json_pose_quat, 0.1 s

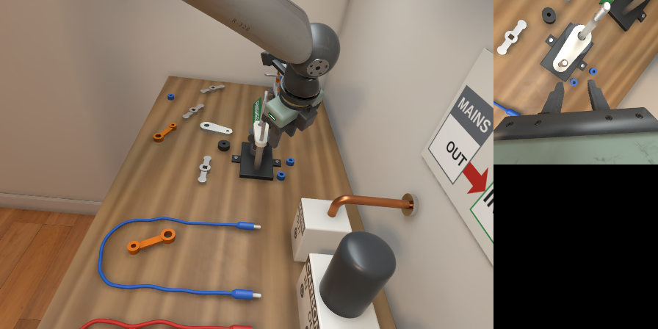R 732 -167 124, 25 23 -94, 97 -14 22, 39. Base. Camera 252 -438 493, 62 45 -64, 66 -75 10
{"arm": {"position": [0.732, -0.167, 0.124], "rotation": [0.006, -0.734, -0.657, -0.172], "gripper": 0.039}, "base": [0.000, 0.000, 0.000]}

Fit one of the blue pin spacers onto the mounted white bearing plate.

{"arm": {"position": [0.751, -0.169, 0.120], "rotation": [-0.041, -0.623, -0.773, -0.110], "gripper": 0.031}}
